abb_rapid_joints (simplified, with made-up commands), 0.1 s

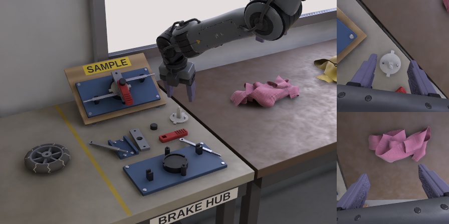R joints 31 -10 -16 57 -36 -89 -141, 553 -25 237, 0 0 -100, 28 -96 0, 94. L joints 23 -6 32 49 -3 -61 108, 552 278 84, 23 -24 -94, -71 -70 0, 60. Torso joints 725. Base. Camera -606 781 759, 80 -32 -50, -37 -93 0
T_ROB_R: MoveAbsJ [31.4,-9.7,-16.0,57.0,-36.2,-89.3,-141.2], v10, fine, tool0;
T_ROB_R: g_MoveTo 94.0;
T_ROB_L: MoveAbsJ [23.2,-6.4,32.2,49.3,-2.8,-60.9,107.8], v10, fine, tool0;
T_ROB_L: g_MoveTo 60.0;
Set_torso [724.6];
Set_base [0.0,0.0,0.0];

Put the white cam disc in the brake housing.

T_ROB_R: MoveAbsJ [31.3,-9.7,-15.9,57.0,-36.2,-89.4,-141.2], v10, fine, tool0;
T_ROB_L: MoveAbsJ [24.9,-4.9,33.6,43.5,-4.2,-57.8,106.6], v300, fine, tool0;
Set_base [0.0,0.2,0.0];
